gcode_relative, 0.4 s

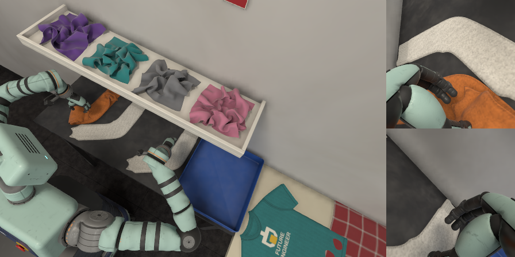R 524 -280 901, 8 1 -100, 100 0 8, 43, tips 13 12 104, 18 67 105, 3 68 105. L 494 195 874, -16 27 -95, -49 81 31, 36, tips 12 -15 104, 18 -64 105, 3 -64 105. Base. Camera 230 -444 1776, 45 12 -89, 46 -88 12

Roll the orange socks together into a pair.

T1 G91 G1 X0.1 Y0.0 Z-0.1 A0.0 B0.0 C0.0 S43.0
T2 G91 G1 X-7.5 Y14.8 Z0.1 A-11.1 B-6.7 C0.7 S46.2
T2 M100 (thumb) -0.1 3.5 0.0
T2 M100 (index) 0.0 -4.5 0.0
T2 M100 (middle) 0.0 -4.6 0.0
